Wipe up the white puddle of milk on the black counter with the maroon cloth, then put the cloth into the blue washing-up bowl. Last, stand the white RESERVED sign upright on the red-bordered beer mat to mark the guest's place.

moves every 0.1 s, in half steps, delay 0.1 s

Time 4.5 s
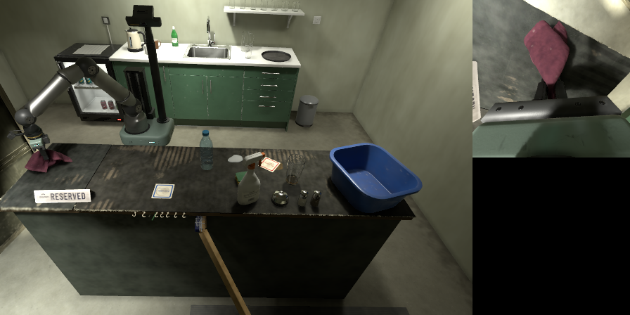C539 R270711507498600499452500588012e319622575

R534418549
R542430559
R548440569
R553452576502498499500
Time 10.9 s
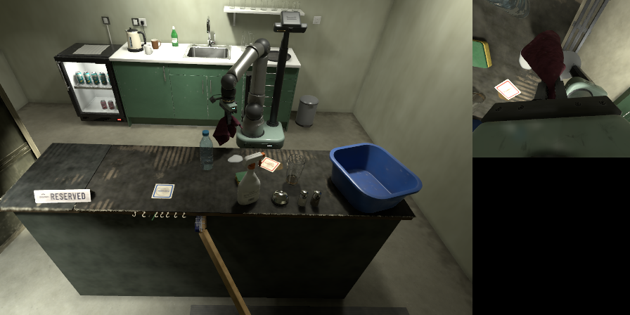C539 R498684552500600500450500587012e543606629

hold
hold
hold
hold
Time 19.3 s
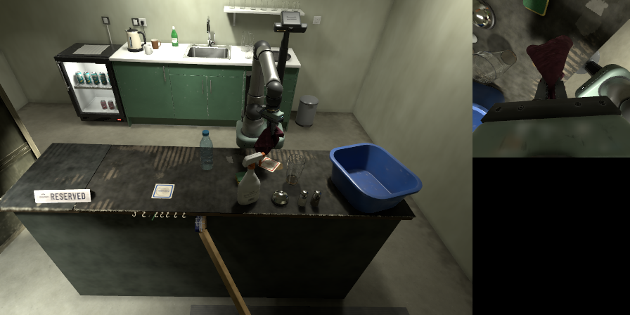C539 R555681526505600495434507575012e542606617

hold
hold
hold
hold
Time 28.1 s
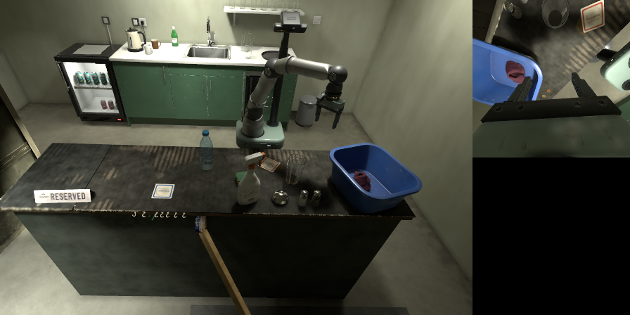C539 R612654508502600496434505575082e555616580

B500483493
B500477491
B501471490
B501466488
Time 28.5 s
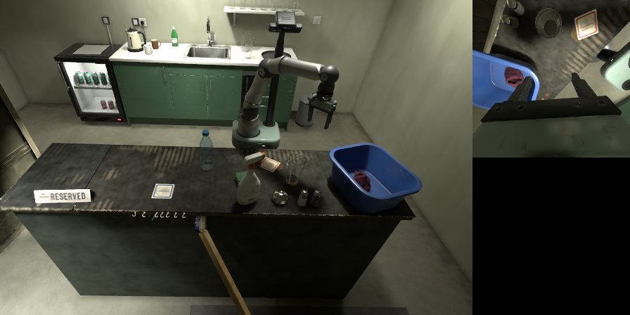C539 R601654507502600496436505576082e548616579

B501461485
B502456484
B503451483
B504447481
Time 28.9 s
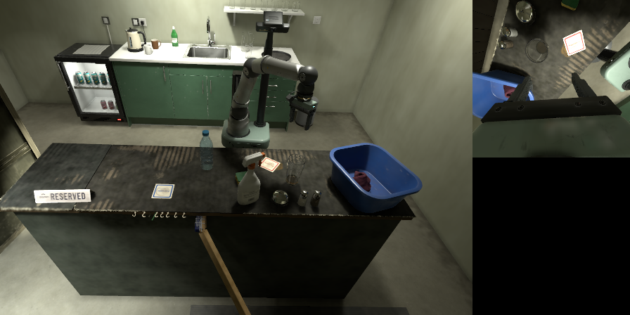C539 R577654504502600496439505579082e528616579

B504444479
B505441478
B507438477
B509435476
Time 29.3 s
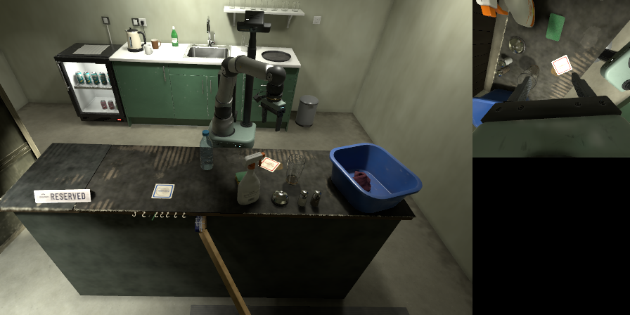C539 R543654500502600495445505583082e500616578

B511432475
B512431475
B513430475
B515430474
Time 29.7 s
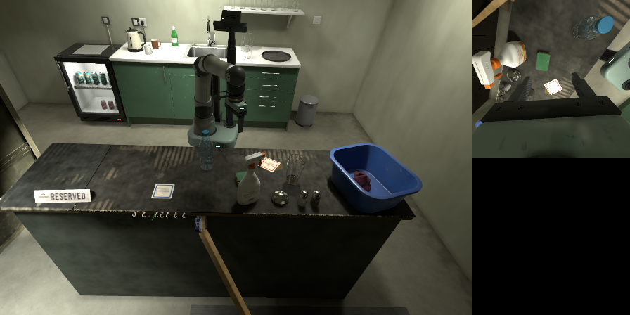C539 R496654496501600495452505588082e456616578

B516431474
B517432475
B519433475
B519434475
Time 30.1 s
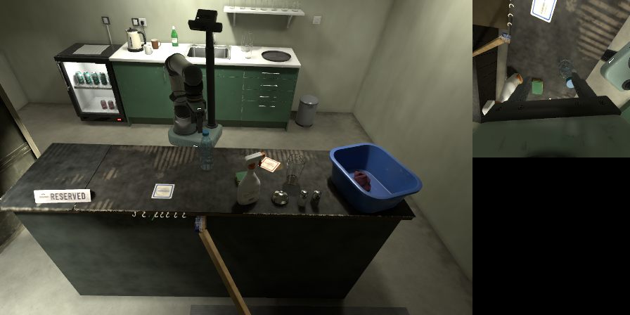C539 R459654494501600495458505591082e429616578

B520437476
B521441477
B520443478
B520446479
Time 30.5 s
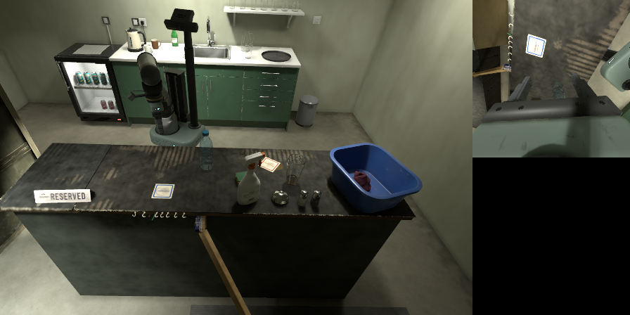C539 R414654491501600495466505594082e388616578

B520451481
B519455482
B518459484
B516464485
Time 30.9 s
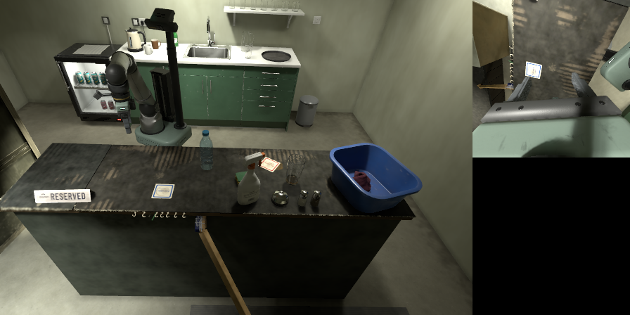C539 R387654491500600495471505596082e368616579

B514469487
B513474489
B511479491
B508484494
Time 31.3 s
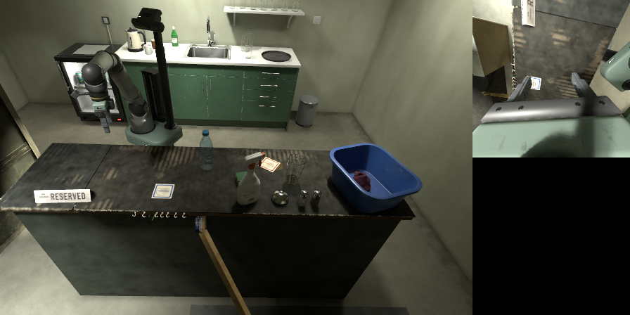C539 R365654490500600495475505597082e347616579

B505489496
B503495498
hold
hold
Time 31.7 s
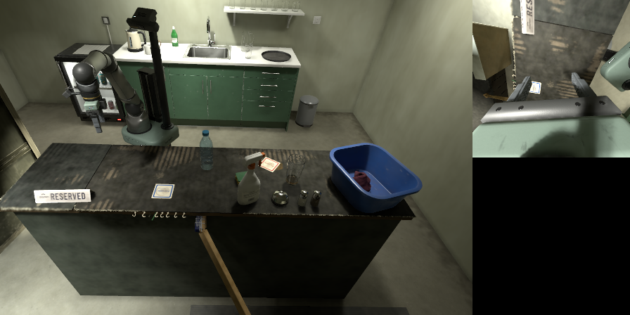C539 R361654490500600495476505597082e343616579

hold
hold
R484518487500502500500
R469538474500504500505
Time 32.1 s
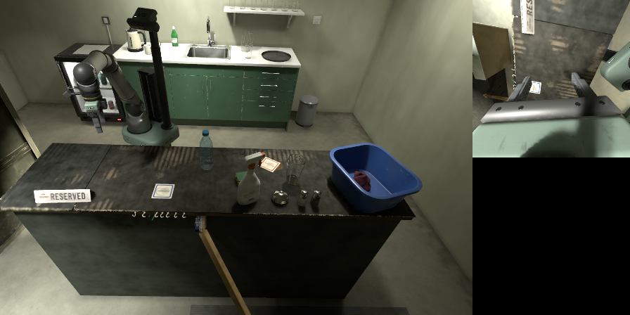C539 R361655490500600495476505597082e344616579

R455554459502506499500
R448564454503506500505
R443568451503506500500
R443570451502506499504
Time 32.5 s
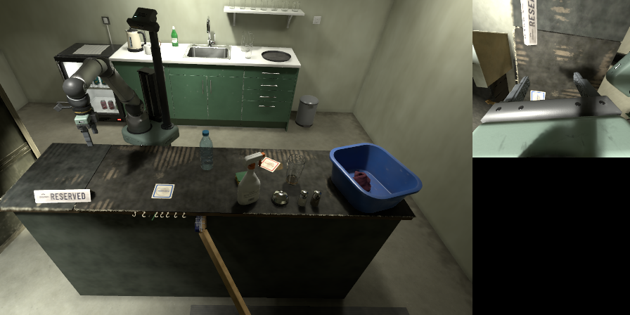C539 R351667481500600497480503598090e340620573

R441570452500508500500
R443570451501508502505
R446570451501506502500
R443572451500506500505
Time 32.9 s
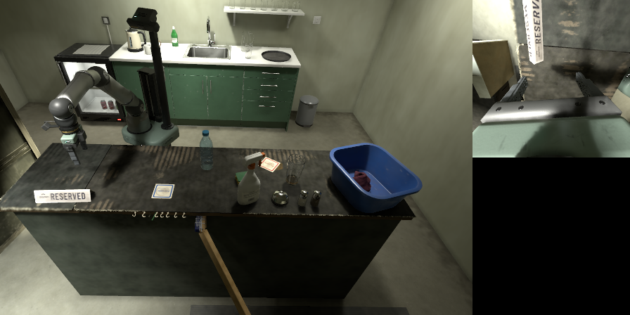C539 R338683470500600498485502599099e335628563

R444572452502506499500
R444572452502508499500
R448570454501508502500
R455564462501506502500
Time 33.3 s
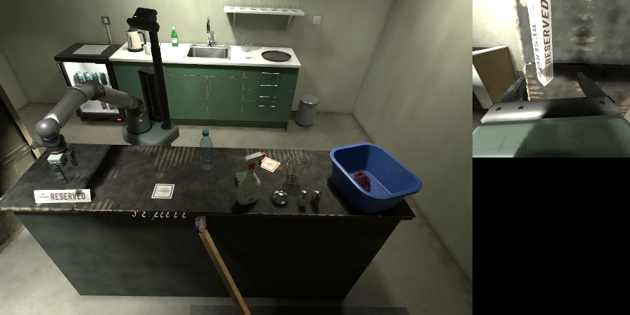C539 R325699459500600500491500600104e330641551

R470554472500504500500
R481538482
R491518492
hold
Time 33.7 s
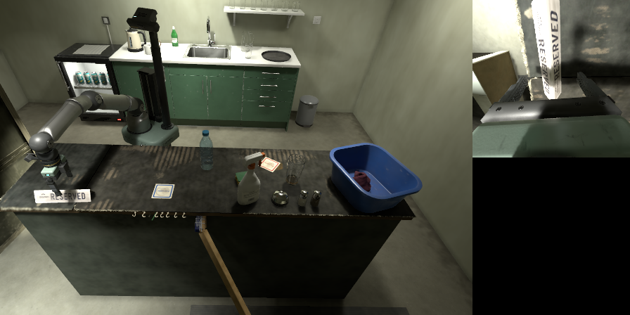C539 R319710454500600500493500600104e328651544

hold
hold
hold
hold
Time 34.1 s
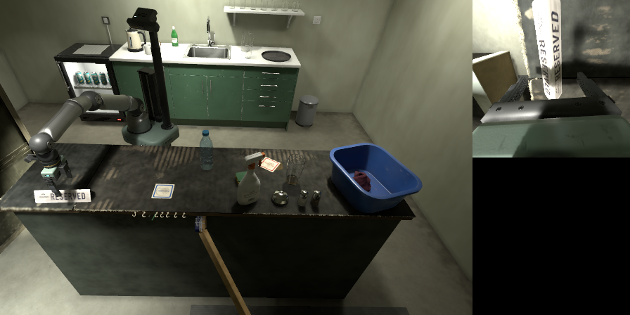C539 R319710454500600500493500600104e328652544

R482514499500502500500
R466530499
R472550500500502500500
R489560499
